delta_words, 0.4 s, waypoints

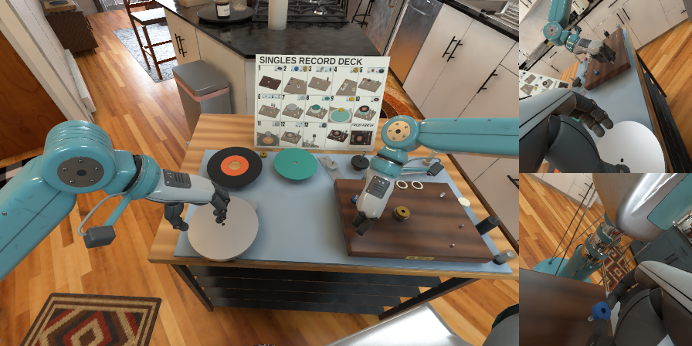R 245 492 271, 2 100 -3, -61 -1 -79, 7, tips 18 31 106, 19 61 106, 6 45 65. L -111 386 221, -1 100 1, -93 -1 -38, 50, tips 15 -15 124, 24 -80 125, 6 -79 125. Base. Head -18 49. Camera 559, 0 75 66, 100 0 0

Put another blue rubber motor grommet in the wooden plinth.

R down 5 close 3t500501499i500497499m500500500 L right 0 open 1t500500500i500500500m500500500 B500500500
